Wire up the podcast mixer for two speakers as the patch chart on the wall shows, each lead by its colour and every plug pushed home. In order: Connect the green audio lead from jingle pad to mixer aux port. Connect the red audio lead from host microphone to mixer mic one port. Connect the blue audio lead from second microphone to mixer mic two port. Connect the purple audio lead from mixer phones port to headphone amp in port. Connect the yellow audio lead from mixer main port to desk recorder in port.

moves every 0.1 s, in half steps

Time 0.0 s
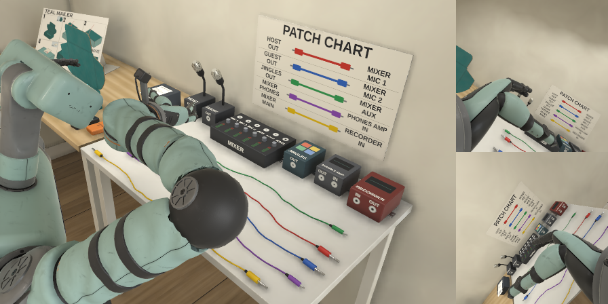C532 R474589448477504597588544519081t513490603i518589604m503590605e498574339 L389606527599506486485523404080t513510603i518411604m503411605e324671471

R498502497 L498500497
B504502504
B514506516
B526512530
B537518542
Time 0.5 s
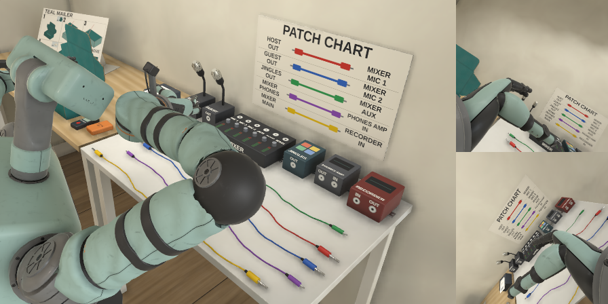C532 R475590462471504596586544524081t513490603i518589604m503590605e505574349 L385607535600506493492523403080t513510603i518411604m503411605e324671473

B546523551
B550526556
B550526556
B547523552
B540519544
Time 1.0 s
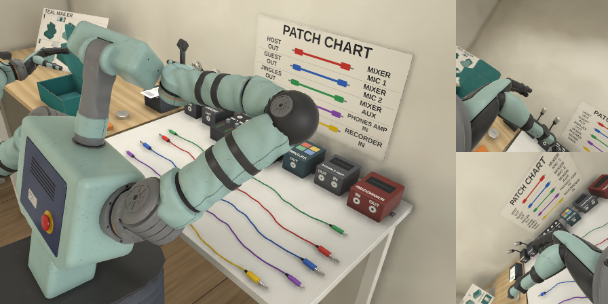C532 R477590502452504588579545542081t513490603i518589604m503590605e525572397 L374606555599507513511523403080t513510603i518411604m503411605e323670481

B530514533
B518508519
hold
R502500483502500499500 L499494482 B496498496
hold
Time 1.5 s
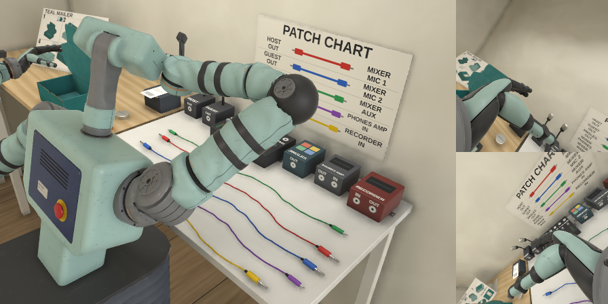C532 R475590509449504586578544544081t513490603i518589604m503590605e529572411 L369605557598506517516523404080t513510603i518411604m503411605e323671482

hold
hold
hold
hold
L497498490
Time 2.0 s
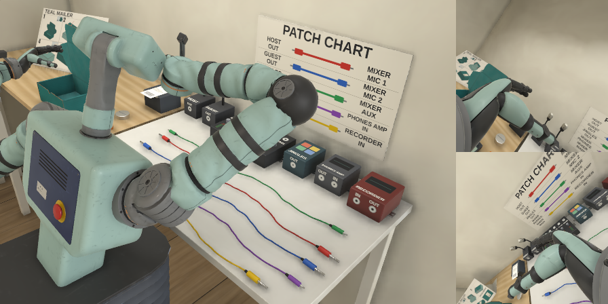C532 R475591510449505586578544544081t513490603i518589604m503590605e529572411 L369606558598506517515523404080t513510603i518411604m503411605e323671483

hold
hold
hold
R501504497 L498502497
L499500494
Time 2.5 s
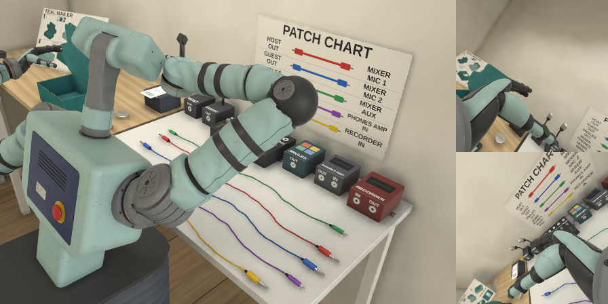C532 R475591509449505586578544544081t513490603i518589604m503590605e529572411 L369606558598506517516523404080t513510603i518411604m503411605e323671483

hold
hold
hold
R495494496e521528518 L496496497e486476503
R494480494502500499500e535544533 L494482494502500499500e466436471
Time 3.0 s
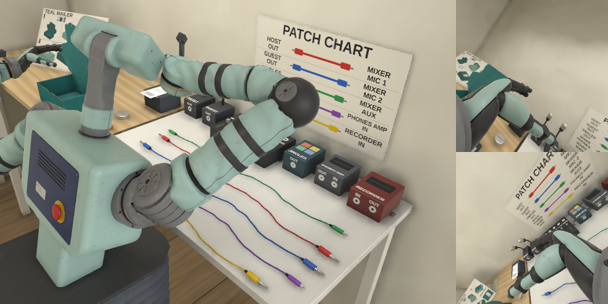C532 R475590509449505586578544544081t513490603i518589604m503590605e530573412 L369604557598506517515523404080t513510603i518411604m503411605e322669481

R496466493e538548539 L493470492e457410460
R497466495e531546535 L494470494e459408472
R499480498e526550531 L496480497e468424488
R504498503e524554526 L499496503498500501500e475448500
Re518546515
